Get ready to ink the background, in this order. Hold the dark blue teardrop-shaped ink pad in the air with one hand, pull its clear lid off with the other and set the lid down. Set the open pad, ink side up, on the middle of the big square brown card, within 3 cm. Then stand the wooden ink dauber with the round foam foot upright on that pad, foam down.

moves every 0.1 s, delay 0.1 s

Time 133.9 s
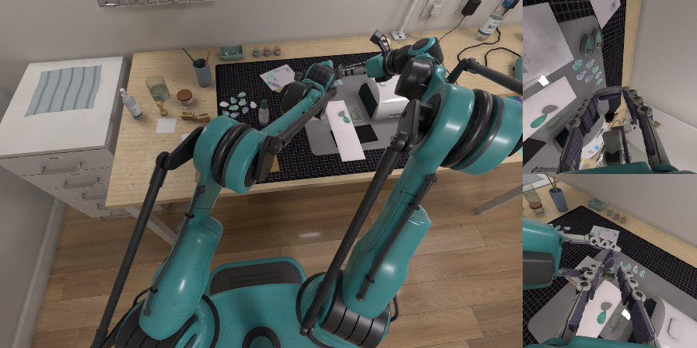C561 R570645429450565557580510559031e563564302 L560655437535556575478427565049e489582303

R489512482491499491500 L464497467491499491500
R486516477488499489500 L454496458488499489500
R485519474486499487500 L449497452487499488500
R485521472484499486500 L447498450486499487500
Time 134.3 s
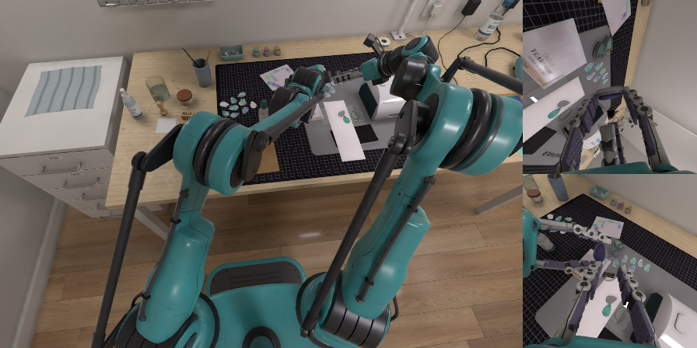C561 R567649424455573551580509559031e560562300 L551655429539559571472434570049e483574299

R485521472484499486500 L447499449486498487500
R485521472484499485500 L447501449485498487500
R485521472484499485500 L447504449485499487500
R485520472484499485500 L447506449486499487500
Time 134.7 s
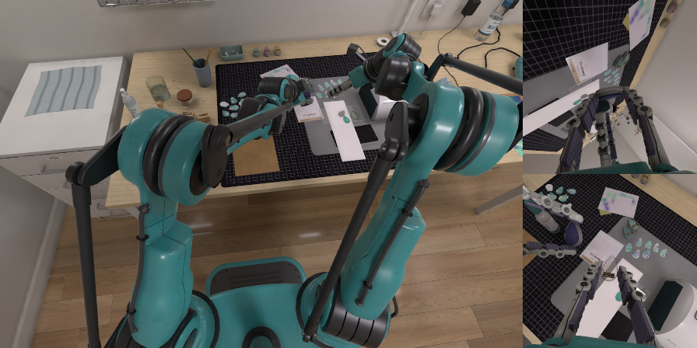C561 R563656416467587537581506558031e556560299 L534655413546562563462450578049e473563290

R485520471484499486500 L447509450486499487500
R485520471484499486500 L447512450486499487500
R486520472484499486500 L448515450486499487500
R486521472485499486500 L448517450486499487500
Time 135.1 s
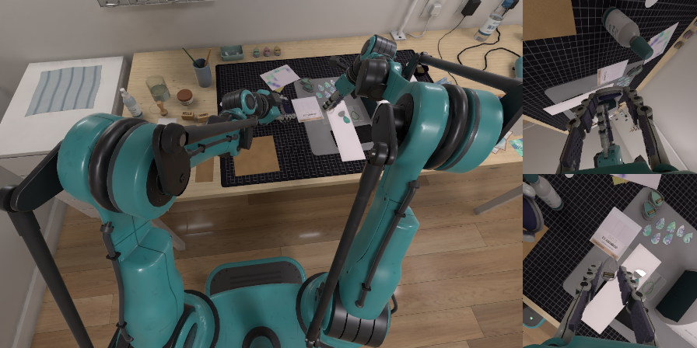C561 R558663407481596521581503558031e552560299 L518658397555564554455468583049e464557283

R486525474486499487500 L448518451486499487500
R488529476487499488500 L449519452486499488500
R491532483490500491500 L456524458488499489500
R495532490 L465529466490499491500
